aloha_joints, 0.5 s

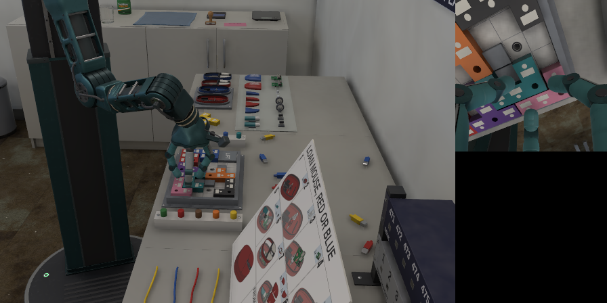R joints -33 12 97 34 -96 116, 374 248 52, 2 -8 -100, 26 -96 8, 44, tips 0 -30 152, 27 15 152, -26 15 152. Torso joints 724. Base. Camera 1410 22 687, -84 27 -47, 30 95 0
[-0.572, 0.217, 1.696, 0.587, -1.682, 2.016, 0.30, 0.000, -0.030, 0.152, 0.027, 0.015, 0.152, -0.026, 0.015, 0.152, 0.724, 0.000, 0.000, 0.000]

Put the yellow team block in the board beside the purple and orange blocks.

[-0.613, 0.225, 1.748, 0.585, -1.721, 2.068, 0.41, 0.000, -0.038, 0.152, 0.033, 0.018, 0.152, -0.033, 0.019, 0.152, 0.724, 0.000, 0.000, 0.000]
